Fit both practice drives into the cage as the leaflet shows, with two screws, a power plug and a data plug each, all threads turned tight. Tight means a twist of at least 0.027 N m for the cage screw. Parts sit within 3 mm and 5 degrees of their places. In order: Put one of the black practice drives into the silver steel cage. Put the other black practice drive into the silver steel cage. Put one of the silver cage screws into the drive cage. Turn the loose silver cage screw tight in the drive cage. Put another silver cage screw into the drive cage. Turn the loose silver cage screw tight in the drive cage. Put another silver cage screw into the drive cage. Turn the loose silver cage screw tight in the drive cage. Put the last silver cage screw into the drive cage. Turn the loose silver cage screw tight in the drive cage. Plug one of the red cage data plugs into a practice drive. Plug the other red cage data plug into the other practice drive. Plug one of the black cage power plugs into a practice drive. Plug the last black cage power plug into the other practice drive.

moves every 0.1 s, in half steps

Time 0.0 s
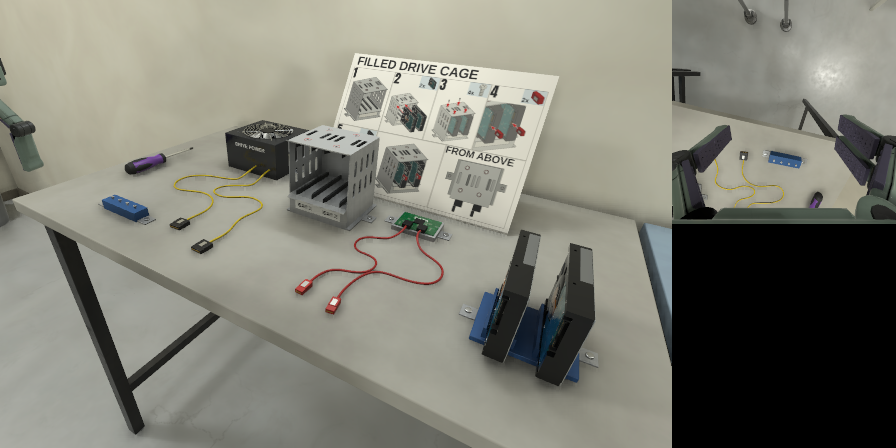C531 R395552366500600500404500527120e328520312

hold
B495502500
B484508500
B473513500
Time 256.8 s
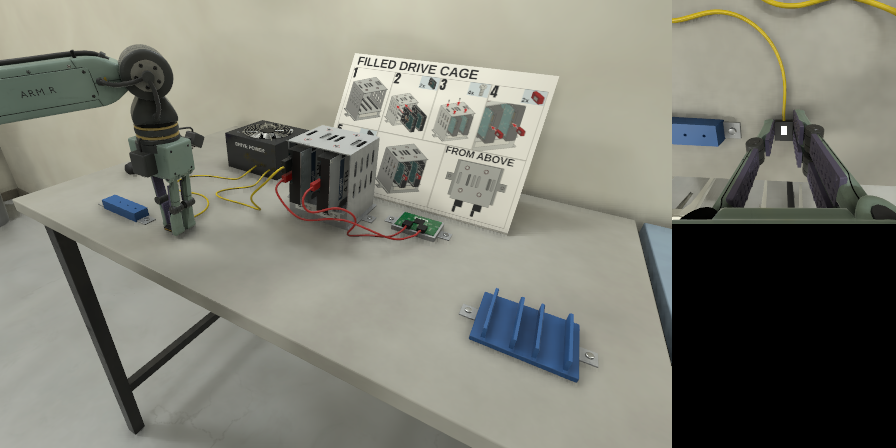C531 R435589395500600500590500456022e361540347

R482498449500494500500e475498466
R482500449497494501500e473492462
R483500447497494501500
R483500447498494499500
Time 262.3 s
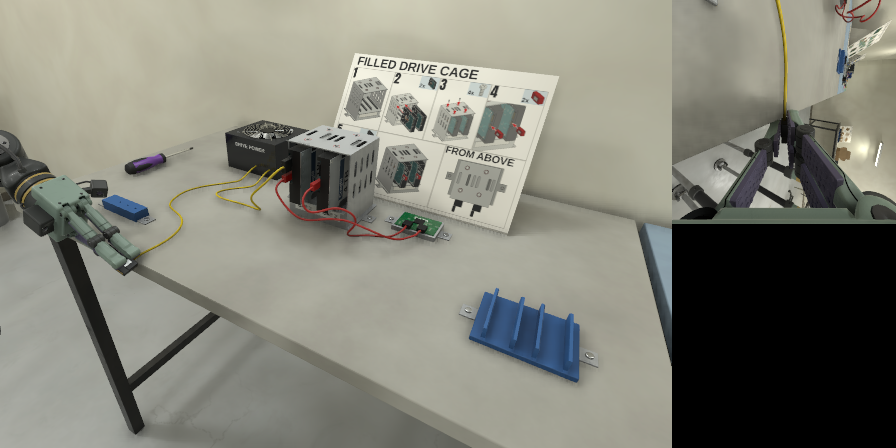C531 R423592371580550467545413478008e350590309

hold
hold
hold
R498496499
R498490499
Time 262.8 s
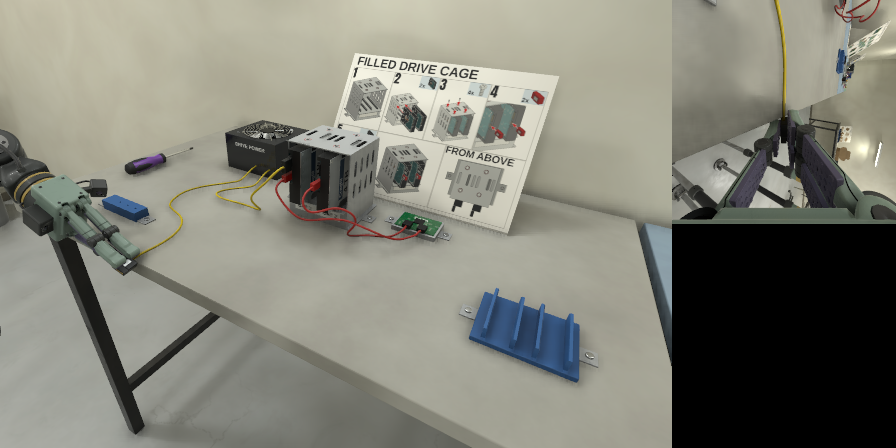C531 R422592371580550467545413478008e350590309

R498482499
R499474497
R497472496e493482501
R497476496e493484501
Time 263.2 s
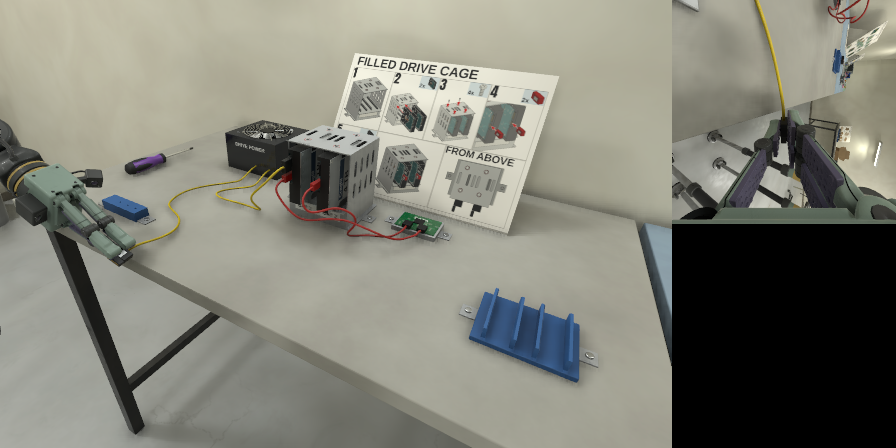C531 R422587370580550467545413478008e349588309

R499484497e496490500
hold
hold
R500500500
hold
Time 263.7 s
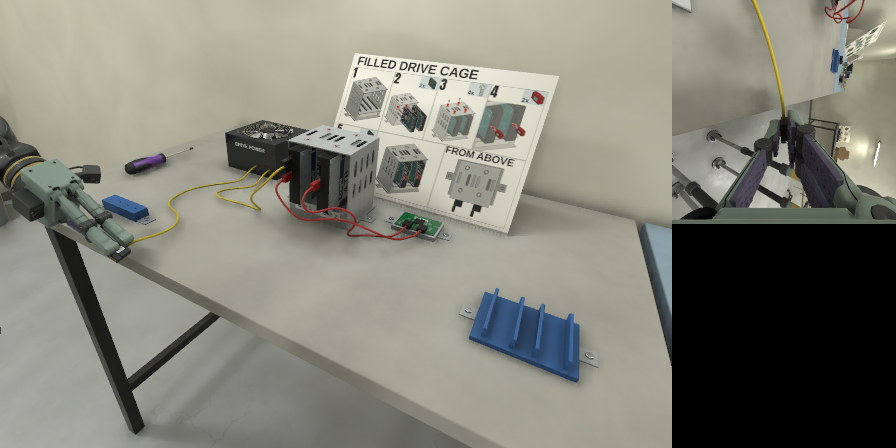C531 R422585370580550467545413478008e349587309

R504496502496498503500
R508488502492492507500
R518474505482480515500
R526458510471466528500e477426508
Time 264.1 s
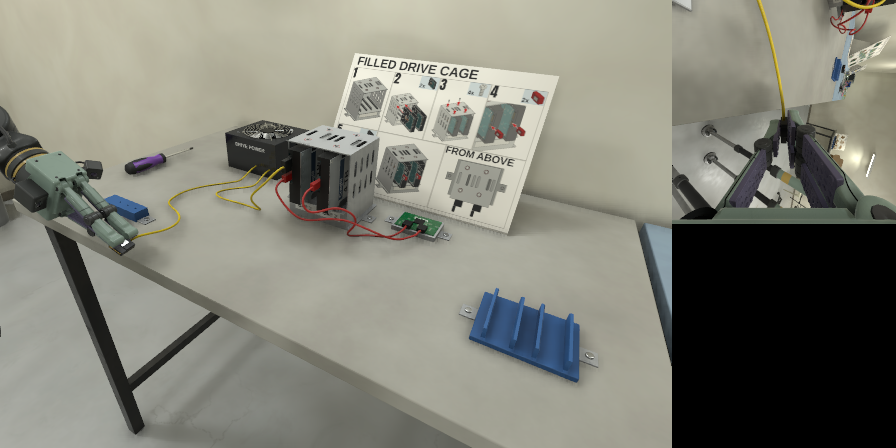C531 R424582371579553470553416491008e347583310

R538444514459456537500e474392518
R546438516454450543500e478366524
R554440518451446544500e493354537
R559446517451444544500e507354541
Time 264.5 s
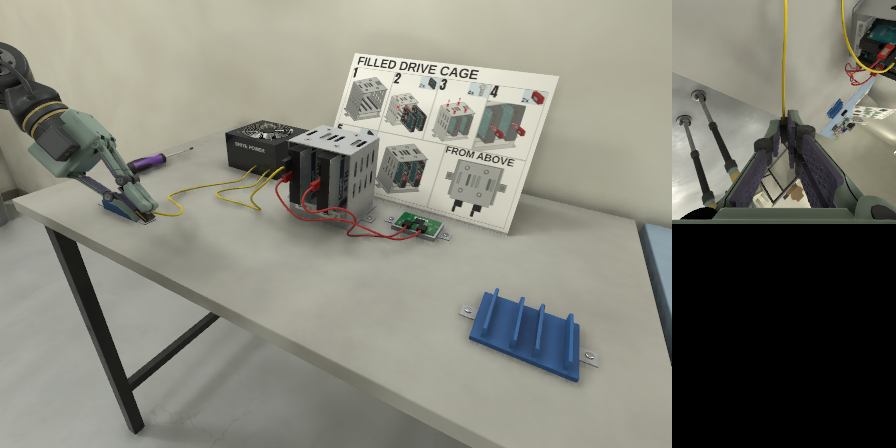C531 R434569374570568476571441539008e343557315

R566452518451444544500e524350547
R571460516451444544500
R573464517452442542500e550398566
R571472516456438538500e547452569
